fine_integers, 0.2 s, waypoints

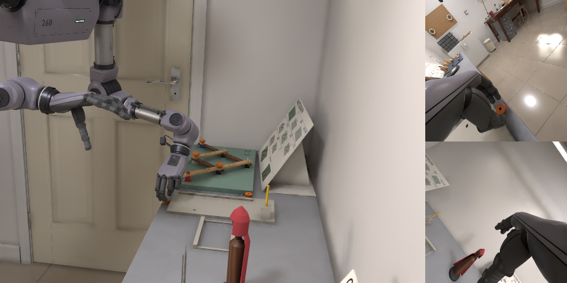R 351 -149 346, 70 8 -71, 60 48 64, 96, tips 15 -12 123, 26 105 124, 5 106 125, -16 106 122, -40 102 103. L 301 200 32, 0 0 -100, -11 99 0, 31, tips 15 -24 124, 23 -70 125, 5 -70 125, -11 -40 66, -27 -38 59. Base. Camera 1070 -998 690, -43 85 -31, 88 47 6
35081,-14916,34578,12085,21212,5929,9600,1502,-1206,12306,2592,10545,12443,500,10637,12531,-1610,10622,12173,-3973,10205,10317,30123,20045,3168,1746,-31323,4,3124,1494,-2372,12448,2253,-6991,12542,500,-7001,12522,-1128,-3987,6621,-2707,-3770,5918,0,0,0

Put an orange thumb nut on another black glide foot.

35079,-14914,34584,12086,21212,5933,9600,1499,-1201,12307,2592,10539,12445,500,10631,12533,-1610,10615,12175,-3972,10200,10320,30236,20086,1577,1615,-31315,-68,3168,1485,-2385,12447,2211,-7044,12540,500,-6997,12525,-1152,-3989,6554,-2739,-3773,5880,-10,38,2
